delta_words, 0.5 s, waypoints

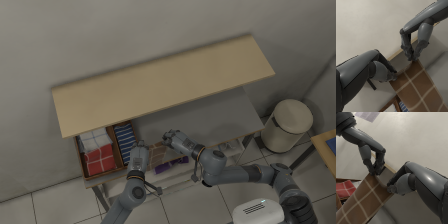R 24 1216 529, -55 74 39, -61 -67 43, 0, tips 16 39 125, 24 51 125, 6 52 126, -13 48 121. L -59 1220 503, 4 74 67, -4 67 -74, 0, tips 16 -39 125, 24 -53 126, 6 -55 127, -13 -48 121. Base. Camera 1501, 2 88 48, 100 -3 0

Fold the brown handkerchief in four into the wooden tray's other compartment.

R left 60 near 30 ccw 2t504525490i499486494m500493497r500500500 L left 60 near 30 cw 2 tipleft 1t503474491i499516494m500510495r499499500 B500500500
